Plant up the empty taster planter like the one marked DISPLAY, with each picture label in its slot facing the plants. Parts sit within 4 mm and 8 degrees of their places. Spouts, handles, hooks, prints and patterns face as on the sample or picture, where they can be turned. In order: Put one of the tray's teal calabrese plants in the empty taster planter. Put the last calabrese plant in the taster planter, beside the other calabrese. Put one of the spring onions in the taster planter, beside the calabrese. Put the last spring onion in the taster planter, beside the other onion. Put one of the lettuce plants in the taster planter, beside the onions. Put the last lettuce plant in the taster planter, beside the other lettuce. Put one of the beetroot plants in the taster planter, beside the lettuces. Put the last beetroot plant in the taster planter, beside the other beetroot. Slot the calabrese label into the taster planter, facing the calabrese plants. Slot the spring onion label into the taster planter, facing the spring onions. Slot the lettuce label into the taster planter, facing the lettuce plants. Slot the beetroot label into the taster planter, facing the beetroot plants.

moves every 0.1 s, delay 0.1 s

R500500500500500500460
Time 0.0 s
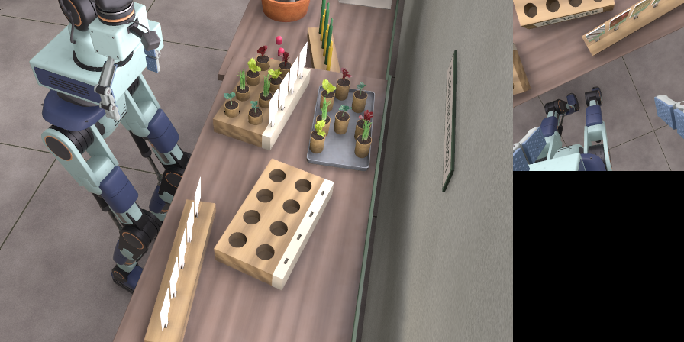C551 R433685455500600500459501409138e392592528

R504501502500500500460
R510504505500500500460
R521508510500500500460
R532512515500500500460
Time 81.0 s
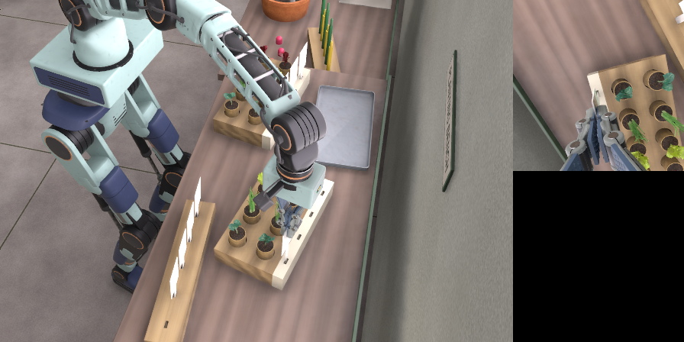C551 R509724400500600501411500546000e457644469

R502517499500500501500
R502512499
R501506500
R500502500
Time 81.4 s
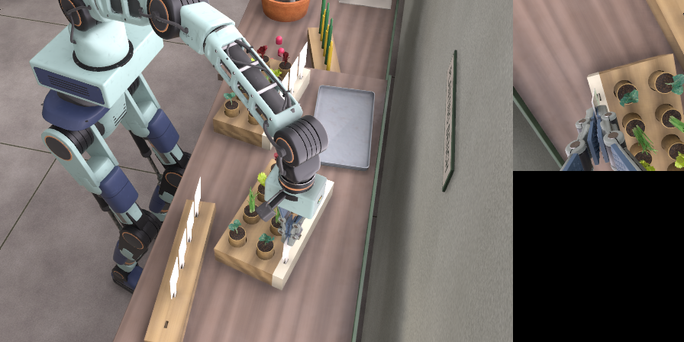C551 R510731400499600501411498546000e458648468

hold
hold
R500500500501500500525
hold
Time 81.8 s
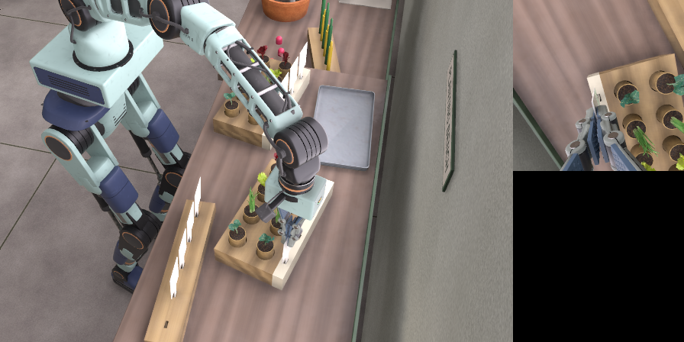C551 R510731400499600501411499546000e458648468

hold
hold
hold
hold
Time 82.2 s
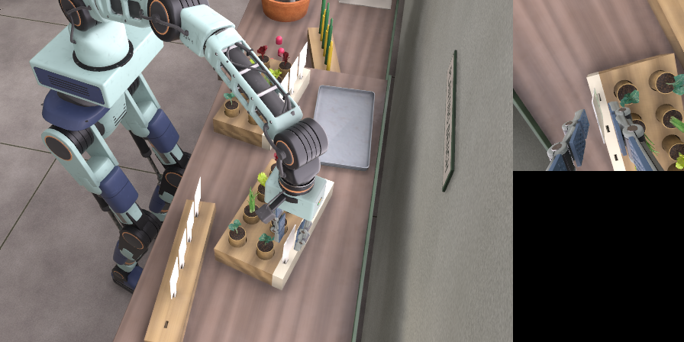C551 R510731400499600502411498546031e458649468

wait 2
R500492500
R499482500
R495468503499499500500
R489461507500498500500
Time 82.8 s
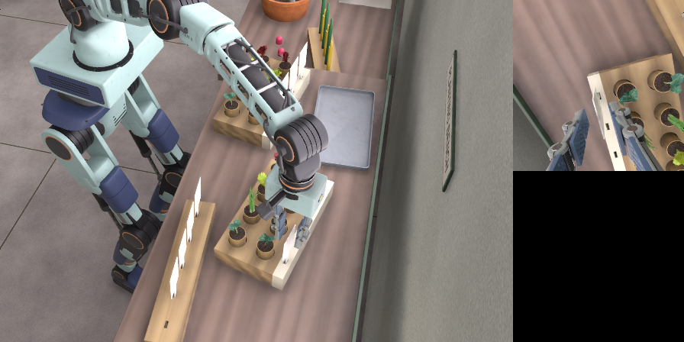C551 R510728400499600501411498546031e458647468

R477468515500495500500
R465483521500494500500
R457491527500493500500
R453495530500492500500
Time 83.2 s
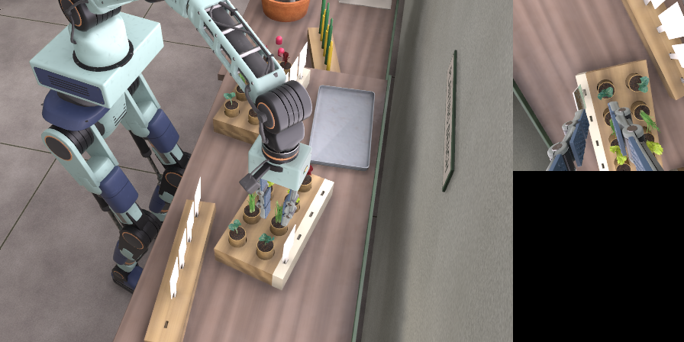C551 R500715406499600501409499541031e451629476

R452499532500491500500
R452499531500491501500
R451499531501492501500
R452500530501492501500
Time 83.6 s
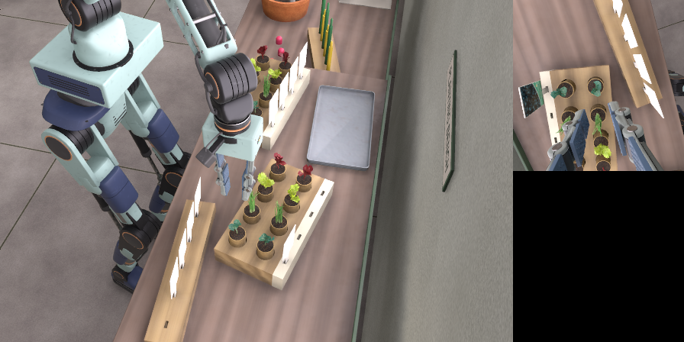C551 R480714420500600499404501528031e438610489

R456508527501492501500
R464517523501494501500
R477522515501496501500
R490520507
